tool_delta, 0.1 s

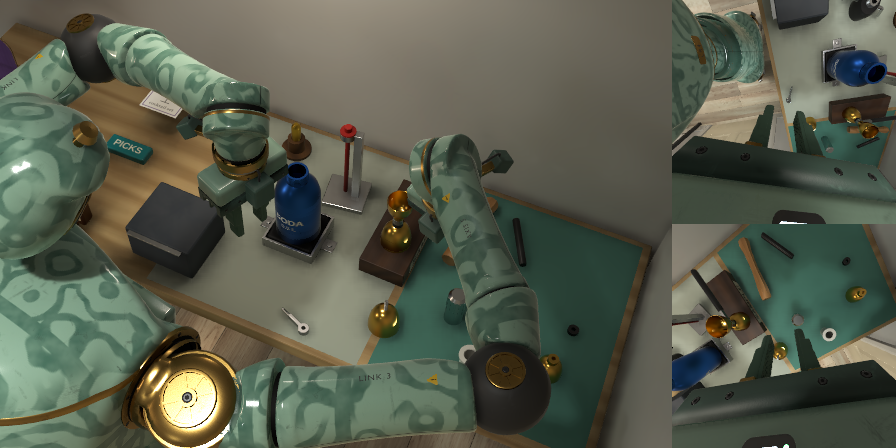R 186 982 695, 18 97 19, 72 0 -70, 30. L -102 930 686, 0 100 0, 75 0 67, 29. Base. Camera 1188, 2 81 59, 100 -2 0

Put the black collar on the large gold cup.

R500499500500500500500 L501499500500500500500 B502484502
